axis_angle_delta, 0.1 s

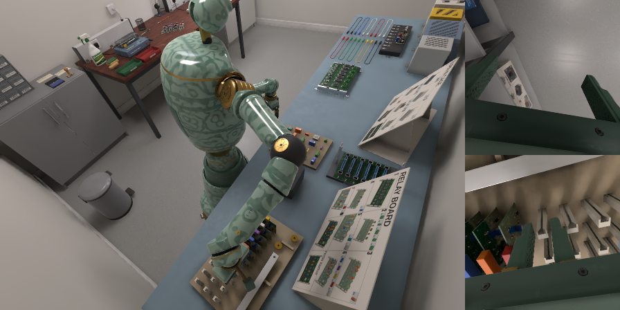R -185 -657 902, 0 0 -100, -91 -43 0, 22. L 398 105 706, 0 0 -100, 0 100 0, 110. Base. Camera -166 -869 1697, 16 62 -77, 89 -42 -15

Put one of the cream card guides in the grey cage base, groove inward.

right position: 0.0 0.0 -0.1; gripper: 0.8
left position: 0.0 0.0 0.0
base: 0.0 0.0 0.0
